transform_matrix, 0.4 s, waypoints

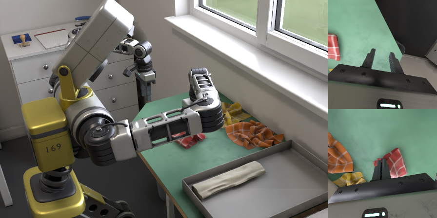R 463 -23 81, 0 0 -100, -100 8 0, 2. L 380 273 102, 0 0 -100, 1 100 0, 40. Base. Camera -151 -1078 875, 35 79 -50, 90 -44 -5
right matrix: -0.084 -0.996 -0.002 0.463 -0.996 0.084 -0.003 -0.023 0.003 0.002 -1.000 0.081; gripper: 0.002
left matrix: -1.000 0.006 0.001 0.380 0.006 1.000 -0.001 0.273 -0.001 -0.001 -1.000 0.102; gripper: 0.040
base: 0.000 0.000 0.000

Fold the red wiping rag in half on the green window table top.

right matrix: -0.081 -0.997 -0.002 0.463 -0.997 0.081 0.004 -0.023 -0.004 0.003 -1.000 0.081; gripper: 0.000
left matrix: -1.000 0.005 0.002 0.380 0.005 1.000 -0.009 0.273 -0.002 -0.009 -1.000 0.102
